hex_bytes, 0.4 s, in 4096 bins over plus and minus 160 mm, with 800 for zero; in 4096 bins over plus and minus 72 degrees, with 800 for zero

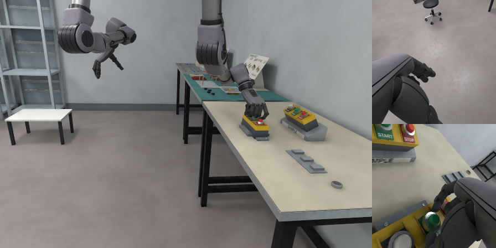R 326 349 1078, 0 100 1, 58 0 -82, 21, tips 14 22 109, 23 71 110, 5 44 66, -12 42 59, -27 39 54. L -375 188 1274, 23 92 33, 95 -28 13, 96, tips 15 12 123, 26 -105 124, 5 -106 125, -16 -106 122, -40 -102 103. Base. Camera 1211, 1 34 94, 100 -4 0

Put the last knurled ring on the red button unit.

7D98657067F0825800CB48008008008048017F38007FD82E8037F283B7F9801822800800800800800800000800800800800800800800800800800800800800800800800800800
